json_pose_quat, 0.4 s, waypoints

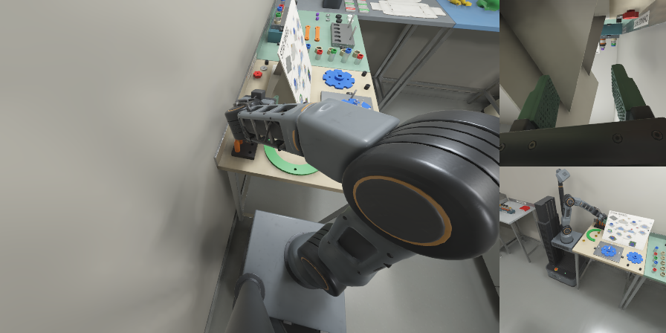R 469 227 120, 91 -18 -37, 14 98 -13, 60. Base. Head 12 60. Camera 5 180 497, 49 10 -87, 21 -98 0
{"arm": {"position": [0.469, 0.227, 0.120], "rotation": [0.552, 0.022, 0.828, -0.093], "gripper": 0.060}, "base": [0.000, 0.000, 0.000], "head": [0.210, 1.049]}

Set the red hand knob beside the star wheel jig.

{"arm": {"position": [0.556, 0.274, 0.133], "rotation": [0.583, -0.019, 0.812, -0.018]}}
